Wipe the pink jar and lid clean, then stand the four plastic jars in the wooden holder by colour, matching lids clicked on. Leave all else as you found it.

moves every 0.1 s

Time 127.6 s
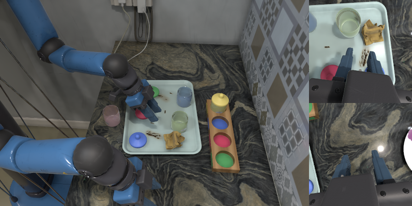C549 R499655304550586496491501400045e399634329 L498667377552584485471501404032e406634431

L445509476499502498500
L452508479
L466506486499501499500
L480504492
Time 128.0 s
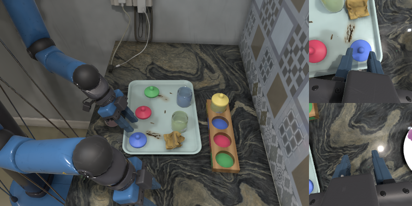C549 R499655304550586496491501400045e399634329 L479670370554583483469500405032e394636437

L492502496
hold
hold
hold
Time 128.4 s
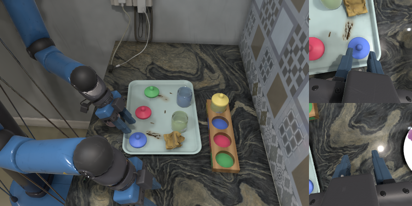C549 R499655304550586496491501400045e399634329 L478670369553583483469500405032e393636437

L502504500
L505509499
L510515497
L513519496
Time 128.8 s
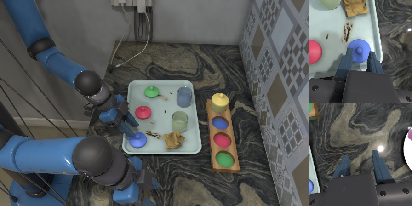C549 R499655304550586496491501400045e399634329 L482676368553583483469500405032e395636436

L512518496
L509514497
L506509498
L503506499
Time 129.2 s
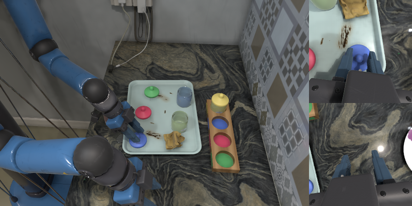C549 R499655303550586496491501400045e399634329 L485681367553583483469500405032e397635434

hold
L501500500
hold
hold
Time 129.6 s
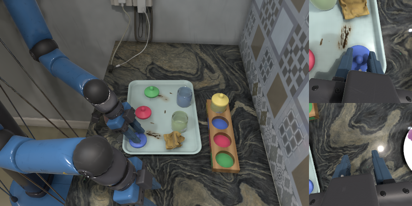C549 R499655304550586496491501400045e399634329 L486682367553583483469500405032e398635433

L499500500500500500468
hold
hold
L500499500
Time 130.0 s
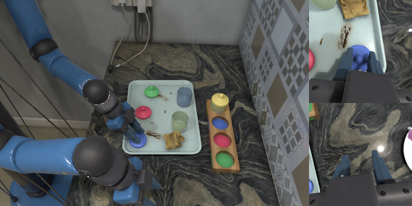C549 R499655304550586496491501400045e399634329 L485682367553583483469500405032e397635433

hold
hold
hold
hold
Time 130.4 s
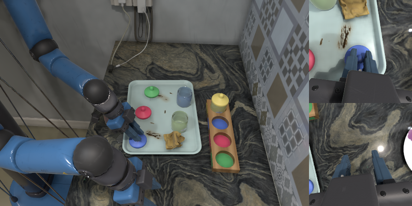C549 R499655304550586496491501400045e399634329 L486682367553583483469500405016e397635433

hold
hold
hold
hold
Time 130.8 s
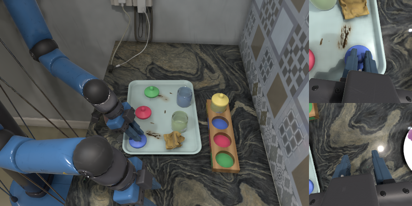C549 R499655304550586496491501400045e399634329 L485682367553583483469500405016e397635433

L500493500
L501484501
L504470504500499500500
L509458509500498500500
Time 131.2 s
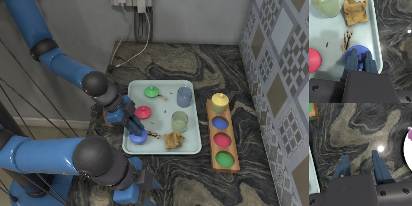C549 R499655304550586496491501400045e399634329 L487672368553583483470500405016e398635433

L518456516500497500500
L527463524501497500500
L536478532501496500500
L543491538500496500500
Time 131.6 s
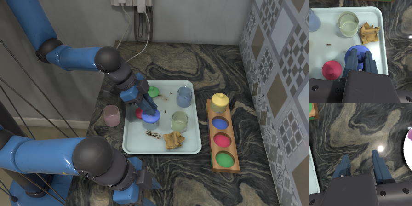C549 R499655303550586496491501400045e399634329 L500659380554583486475500403016e404634431

L544502541500496500500
L541507538500496500500
L531505529500497499500
L520502518
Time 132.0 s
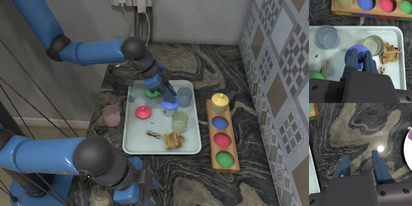C549 R499655304550586496491501400045e399634329 L517661394555583488479500402016e413632432

L508501508
L502499502500499500500
hold
hold
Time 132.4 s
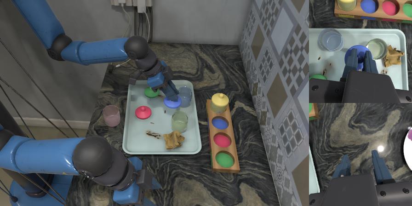C549 R499655303550586496491501400045e399634329 L518661396555583489480500402016e414632432

L503501504
L507501510
L514502519
L520503527
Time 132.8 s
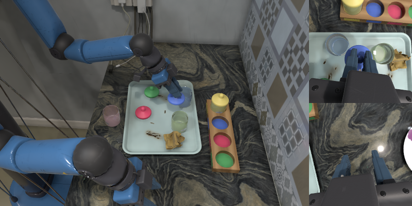C549 R499655303550586496491501400045e399634329 L523662402555583489480500402016e416631433

L522503530
L521502528
L516502522
L510501513
